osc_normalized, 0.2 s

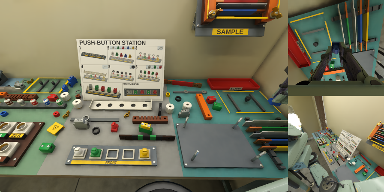R 757 -319 145, 0 1 -100, -99 -15 0, 19. Base. Camera 233 31 484, 67 27 -69, 38 -93 0

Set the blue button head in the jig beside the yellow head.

[0.000, 0.000, 0.000, 0.000, 0.000, 0.000, 0.84, -0.017, 0.041, 0.000]
